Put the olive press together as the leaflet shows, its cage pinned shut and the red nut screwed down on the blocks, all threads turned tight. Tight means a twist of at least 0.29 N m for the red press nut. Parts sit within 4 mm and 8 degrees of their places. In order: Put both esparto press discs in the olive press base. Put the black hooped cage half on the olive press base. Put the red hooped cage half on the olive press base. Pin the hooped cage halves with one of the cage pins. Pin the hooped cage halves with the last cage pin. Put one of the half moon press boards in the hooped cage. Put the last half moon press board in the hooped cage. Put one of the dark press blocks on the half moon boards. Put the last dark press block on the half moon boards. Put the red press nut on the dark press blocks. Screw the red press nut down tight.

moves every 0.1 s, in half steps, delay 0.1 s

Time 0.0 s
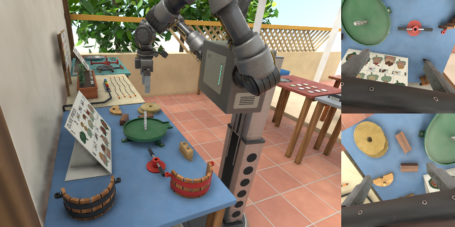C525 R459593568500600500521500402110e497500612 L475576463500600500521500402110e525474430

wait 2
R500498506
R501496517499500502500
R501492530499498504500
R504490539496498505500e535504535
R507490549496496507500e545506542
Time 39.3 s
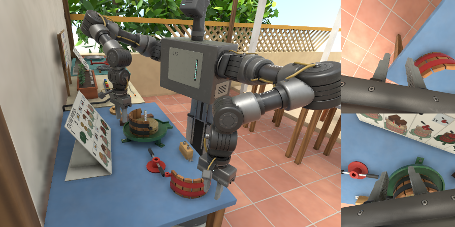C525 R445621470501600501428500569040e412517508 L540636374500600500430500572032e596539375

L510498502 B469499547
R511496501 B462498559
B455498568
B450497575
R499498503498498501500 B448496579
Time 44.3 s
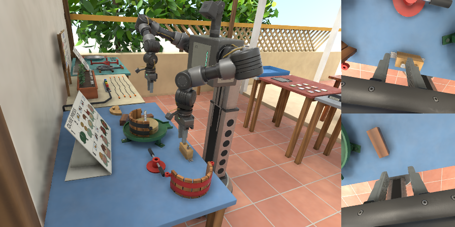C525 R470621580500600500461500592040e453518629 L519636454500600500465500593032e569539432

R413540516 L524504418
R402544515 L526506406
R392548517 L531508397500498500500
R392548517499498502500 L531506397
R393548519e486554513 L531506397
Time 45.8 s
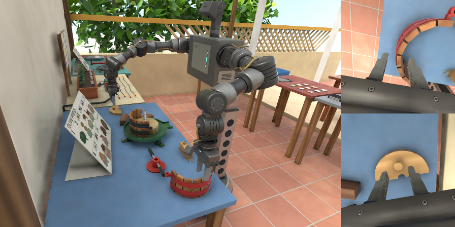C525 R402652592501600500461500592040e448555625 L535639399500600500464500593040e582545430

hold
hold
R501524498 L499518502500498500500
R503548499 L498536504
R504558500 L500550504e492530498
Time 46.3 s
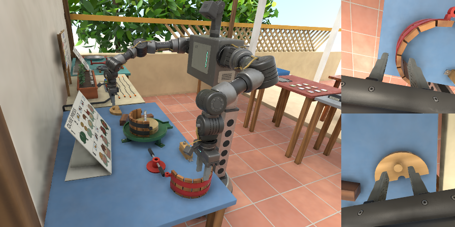C525 R402655592500600500461500592040e449559623 L535641399500600500463500593040e581547430

R502548501e508546488 L496550503e491532500
R503530499e506534492 L502546501
L500534500
L502520501
hold
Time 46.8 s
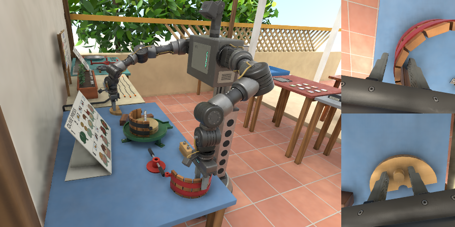C525 R403663592500600500461500592040e450565622 L535652400500600500463500593040e579552430

hold
hold
R499500502500500500460 L500500500500500500460
hold
R500500500
hold
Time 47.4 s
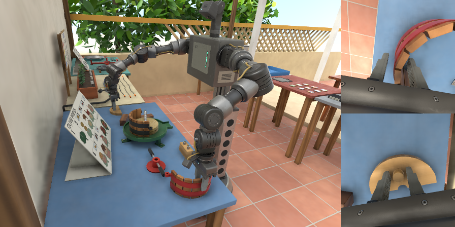C525 R403663592500600500461500592024e450565622 L535653400500600500463500593031e579553430

hold
R500500500
R502486501 L499484502
R503460504 L500454504500498500500
R511432510500504500500 L496426521500492500500
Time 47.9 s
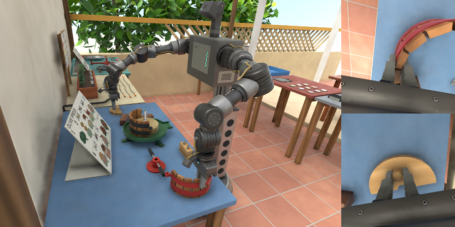C525 R403662592500600500461500592019e450565622 L535651400500600500463500593012e579552430

R528412524500510500500 L495410549500484500500
R542406533498516499500 L489418578500476500500
R545404539498518499500 L486432596502468501500
R549410541501518498500 L485452607502464501500
R550412539501518498500e504430574 L484464609502464501500e506486501
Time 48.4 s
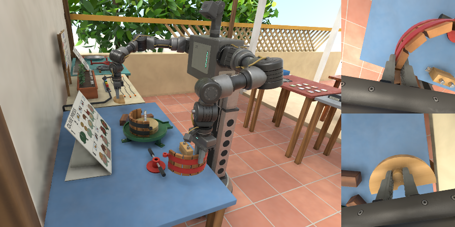C525 R412637599499600500472500596019e446545645 L532632419500600499443501582012e589545430

R553412541501520498500e511424571 L483474611502462501500e490476502
R554412544501520498500e516420565 L483476615502462501500e479474502
R556414545499520497500e523424561 L484476618503462499500e466474500
R553416545499522497500e527422557 L484476618503462499500e454470506
R550422542501520498500e528428550 L482476617502460501500e445468510
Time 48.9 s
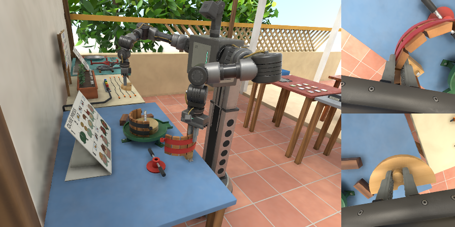C525 R424618608499600499487500599019e449530659 L528627444500600499421500561012e585541430

R543434534501516498500e526446541 L481478616502460501500e434472511
R529454522501510498500e518468527 L479480615502460501500e420474515
R512478511e507486513 L473484614503460499500e408470522
R503496504501502498500e502496501 L466486610503460499500e395458534
L460490608503460499500e389456544
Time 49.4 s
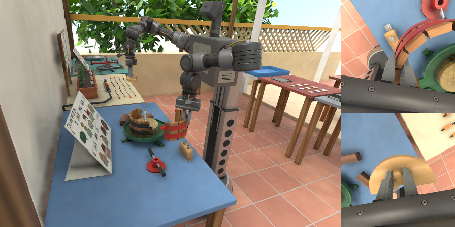C525 R432606614499600500497500600019e454518668 L523622472500600499405500530012e567533433

L456492603502460501500e390466551
L450496600502460501500e389480558
L447500594502462501500e395490563
L440504590502462501500e400494568
L431506586502460501500e406500573
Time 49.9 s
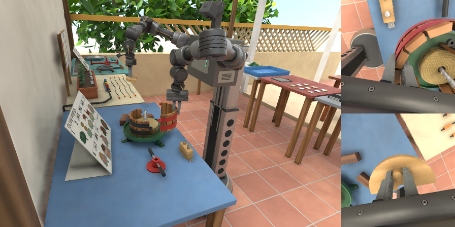C525 R432606614500600500498500600019e454518668 L511621497501600500400501495012e539526447

L424510582501460503500e413508572
L427512572501464503500e427512568
L436512559501470503500e441512562
L454508537501480503500
L477504518
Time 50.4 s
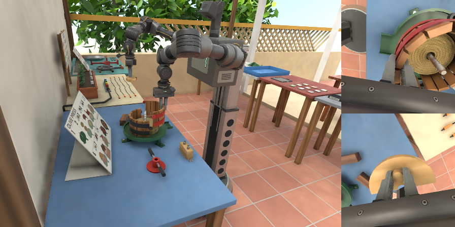C525 R431606614500600500498500600019e454518668 L493625515500600500406500465012e518528465

L496498503500498500500
hold
L501496498499500502500
hold
hold
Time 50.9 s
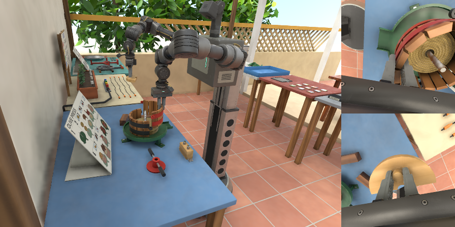C525 R431606614500600500498500600019e454518668 L492625516500600500407500463012e516529467

L496518495
L492540494
L492548494
L491542495499500502500
L495534497
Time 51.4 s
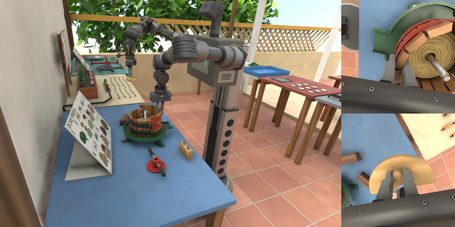C525 R431606614500600500498500600019e454518668 L490633515500600500407500463012e514534467

L497528501
L500514500
L502504501
hold
hold
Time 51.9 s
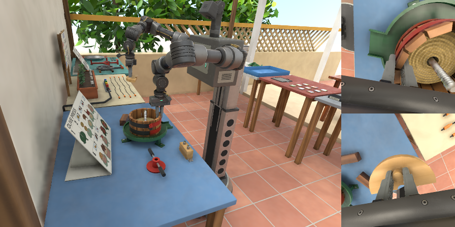C525 R431606614500600500498500600019e454518668 L489638515499600500407499463012e513539467

hold
L500502500500500500523
hold
hold
hold
L502486501
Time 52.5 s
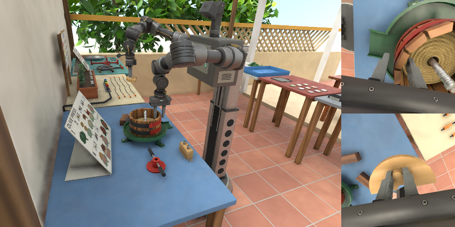C525 R431606614500600500498500600019e454518668 L489638515500600500407499463035e513539467

L502464501
L501442498e512450499
L505430496
L519436481
L542454454501500498500
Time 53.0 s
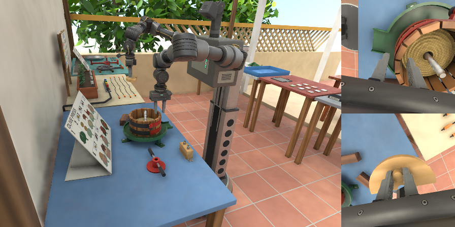C525 R431606614500600500498500600019e454518668 L490626514499600499407499463035e517528466

L560478432
L569502423
L571522424e570514435
L569538427
L562546433
